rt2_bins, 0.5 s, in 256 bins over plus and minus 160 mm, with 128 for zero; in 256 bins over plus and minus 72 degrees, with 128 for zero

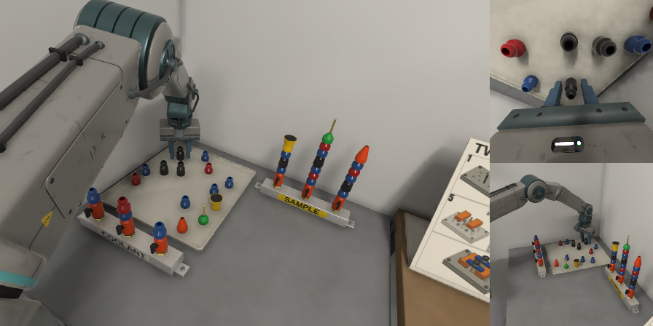R 739 162 841, 9 5 -99, -52 86 -1, 37. Base. Camera 133 -151 1335, 79 14 -60, 27 -95 14

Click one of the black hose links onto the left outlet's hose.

0 126 128 135 128 128 128 255 128 128 128
